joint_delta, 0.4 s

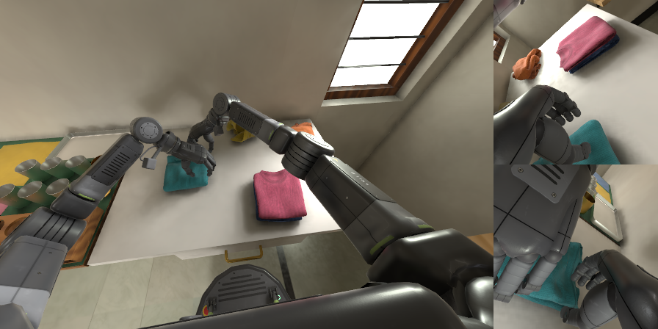R joints 75 -2 -66 42 89 -65 -49, 586 98 897, 0 5 -100, 14 99 4, 42, tips 15 19 125, 21 76 125, 4 75 126, -12 75 122, -27 78 109. L joints 55 34 -48 93 85 -82 -44, 465 103 898, 0 0 -100, 0 100 0, 42, tips 15 -19 124, 21 -75 125, 4 -76 125, -12 -76 122, -28 -77 109. Torso joints 291. Base. Head -8 48. Camera 92 -9 1377, 63 -9 -77, -14 -99 1

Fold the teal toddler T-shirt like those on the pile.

R500491468475534527475501t500500500i500500500m500500500l500500500 L487499496493492512486501t500500500i500500500m500500500r500500500l500500500 B500500500
